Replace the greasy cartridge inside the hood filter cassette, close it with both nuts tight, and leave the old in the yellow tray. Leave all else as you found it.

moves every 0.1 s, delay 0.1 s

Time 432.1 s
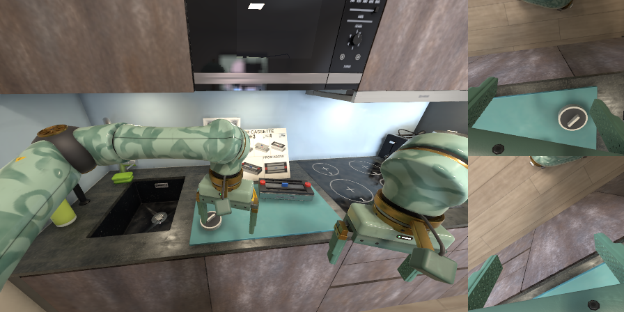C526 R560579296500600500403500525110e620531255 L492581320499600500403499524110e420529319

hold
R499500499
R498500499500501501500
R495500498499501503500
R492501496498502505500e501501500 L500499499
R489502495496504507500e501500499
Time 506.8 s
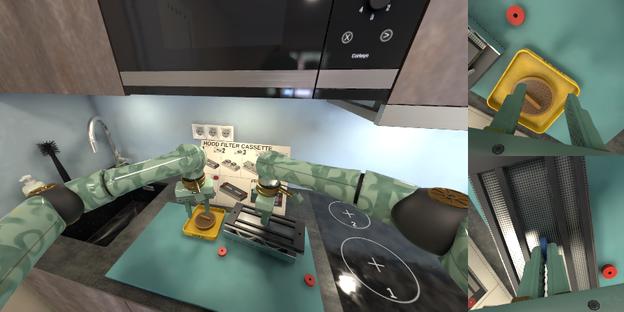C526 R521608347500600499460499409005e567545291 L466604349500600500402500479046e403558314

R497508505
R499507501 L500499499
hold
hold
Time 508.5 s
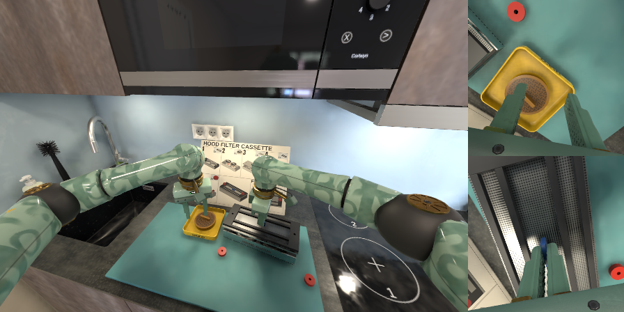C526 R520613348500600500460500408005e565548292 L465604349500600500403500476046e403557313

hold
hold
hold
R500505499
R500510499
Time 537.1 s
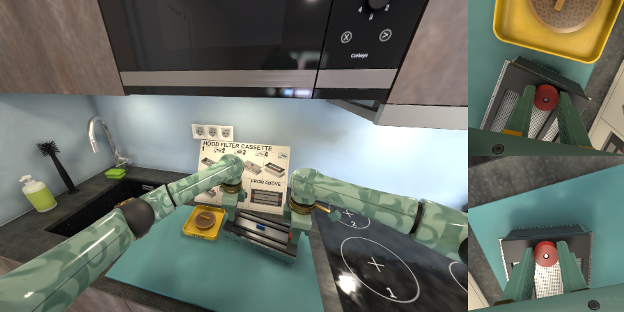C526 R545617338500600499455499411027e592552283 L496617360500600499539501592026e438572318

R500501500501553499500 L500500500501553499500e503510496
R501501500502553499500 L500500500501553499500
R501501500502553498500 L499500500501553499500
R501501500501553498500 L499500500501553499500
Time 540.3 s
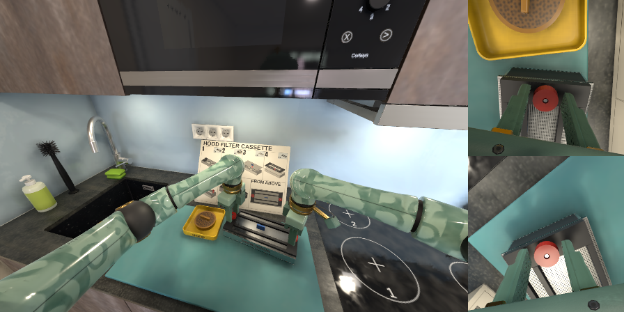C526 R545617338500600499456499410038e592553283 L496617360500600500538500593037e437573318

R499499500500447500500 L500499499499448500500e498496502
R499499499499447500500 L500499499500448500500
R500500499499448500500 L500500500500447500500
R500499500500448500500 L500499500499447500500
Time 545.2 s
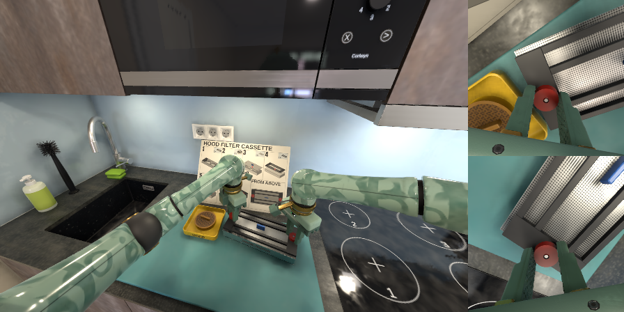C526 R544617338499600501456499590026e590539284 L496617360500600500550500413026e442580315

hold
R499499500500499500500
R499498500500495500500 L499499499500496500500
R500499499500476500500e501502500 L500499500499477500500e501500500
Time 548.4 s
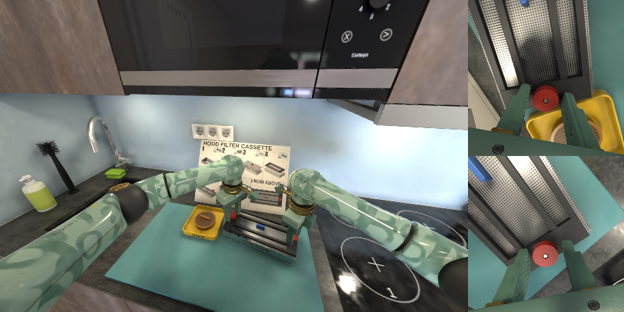C526 R545617338500600500574500568038e590568280 L496617360500600500424500434037e435563321

hold
hold
R500500499500504500500 L500500499500504500500
R500500499500522500500 L500500499500521500500
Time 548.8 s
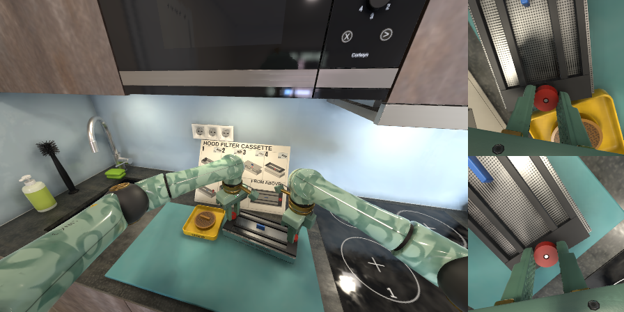C526 R545617338500600500574500568026e589568280 L496617360500600500424500435026e435563321

R500500499500541500500 L500500499500540499500
R500500499501550500500 L500500499500550499500
R500500499501552500500 L500500499500552499500
R500500498501553500500 L500500499501552499500
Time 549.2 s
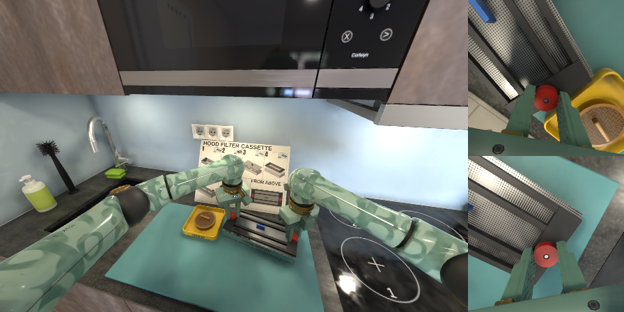C526 R545617338500600500597500525026e590565281 L496617360499600500403499477026e435565320

R500500499501553500500 L500500500501552499500
R500500499501553500500 L500500500500552499500
R500500499501553500500 L500500500500552499500
R500500499501553500500 L500500500500553499500
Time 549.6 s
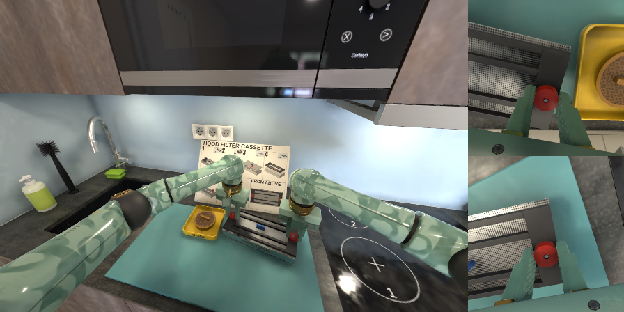C526 R545617338500600500582500443026e592560282 L496617360500600500419500558026e436568319

R500500499501553500500 L500500499500553499500
R500501500501553500500 L500500499500552499500e503510496
R500501500501553499500 L500500499501552499500
R500501500501553499500 L500500499501553499500
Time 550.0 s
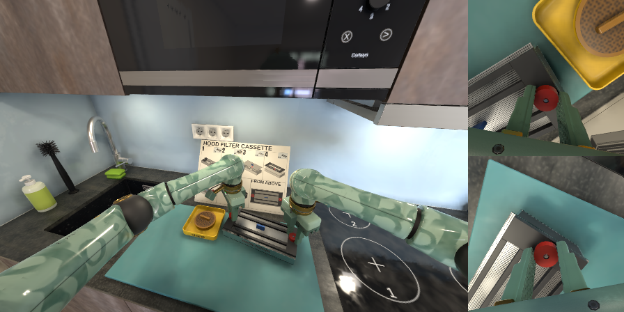C526 R545617338500600500520500402026e592556282 L496617360500600500481500598026e437572318

R500501500501554499500 L500500499501554500500
R500501500501554499500 L500500499501554500500
R500501500501551500500 L500500499500551500500
R501500501501533500500 L500500498500533500500
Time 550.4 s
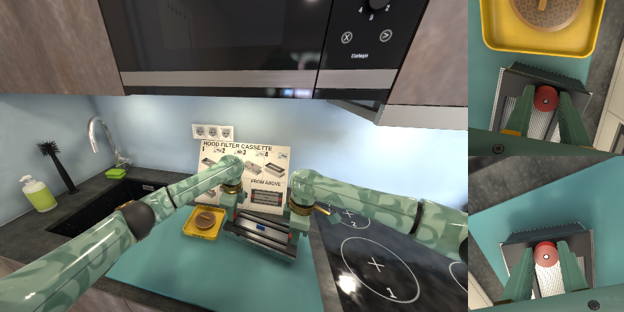C526 R545617338500600499455500411027e592553283 L496618360500600501545499589027e438574317

R501500501 L500500498500513500500
hold
hold
R501500501501502500520 L500500498500502500520
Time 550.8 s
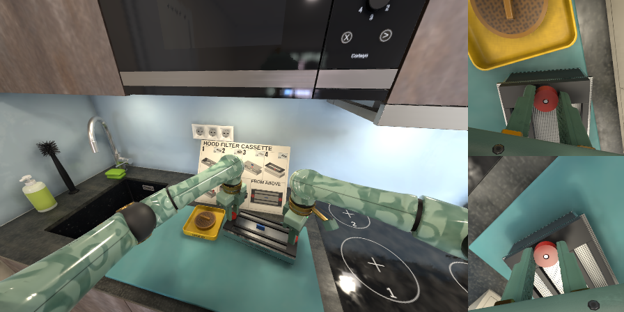C526 R545617338500600499432499426026e592551283 L496618360500600500568500573026e438574317

hold
hold
hold
R499497500 L500498500
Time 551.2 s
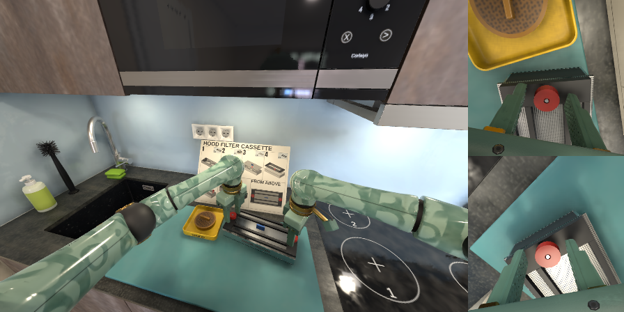C526 R545618338500600500431500428046e592551283 L496618360500600500569500572046e438575317

R500489499 L500489500
R501479498 L499479499
R505471492 L492470495
R510468484 L484467490
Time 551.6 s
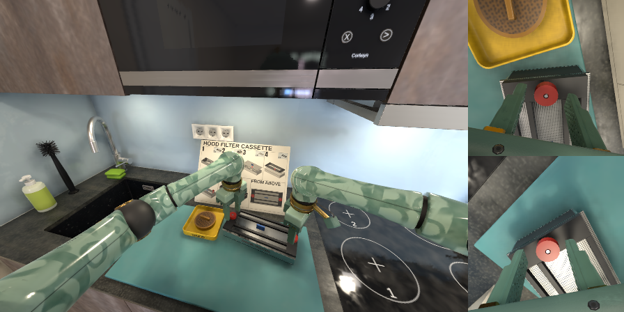C526 R546612337500600500431500428046e594547282 L495612360500600500569500572046e436570318

R517474475 L473473486
R521484468 L466483482
R522492467 L465491482e462497494
R520494470 L469493484e468498493
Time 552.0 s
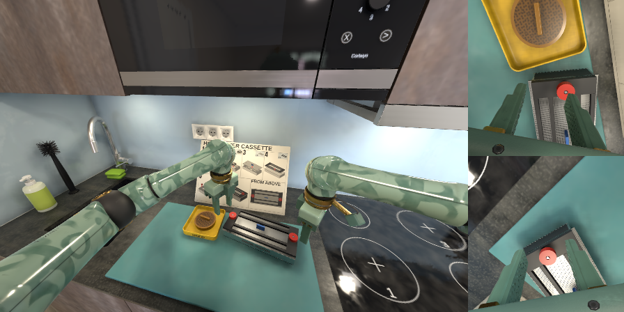C526 R553602327500600501431501428046e606541273 L484602354500600501569499572046e421566318

R516495475 L475495487499500501500
R513496480 L480496489
R509497486 L485497492
R506498490 L490498494
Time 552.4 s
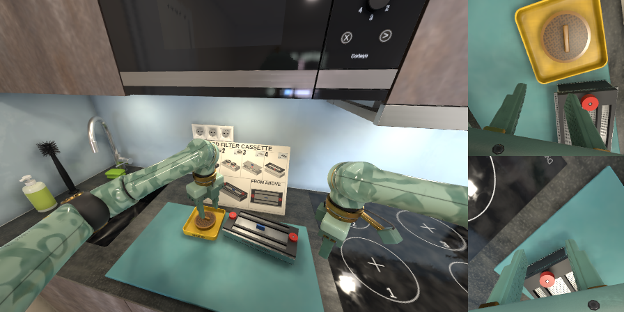C526 R559600318500600501431501428046e612540267 L474601349500600501569500572046e412565316

R503499495 L495499497
hold
R500500499499500500500
R500500499
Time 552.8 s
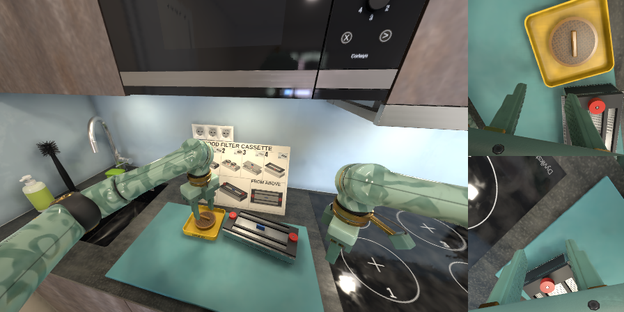C526 R560600316500600501431500428046e613539266 L472600348500600500569500572046e410565315

L499499499
hold
hold
hold
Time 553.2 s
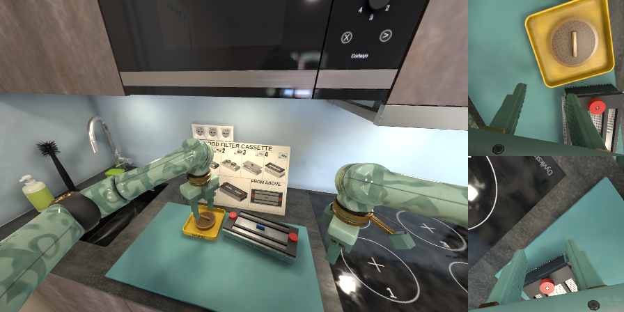C526 R560600316500600500431500428046e613539266 L472600348500600500569500572046e410564315

hold
hold
hold
hold
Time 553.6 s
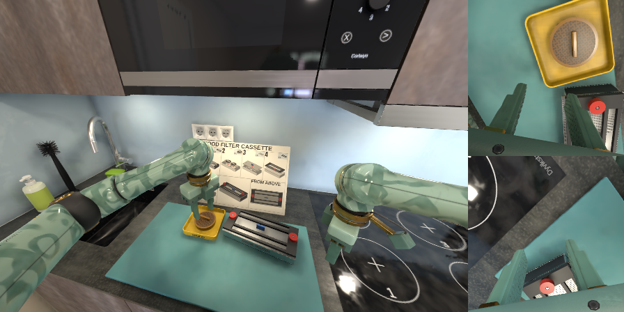C526 R560600316500600500431500428046e613539266 L472600348500600500569500572046e410564315

done
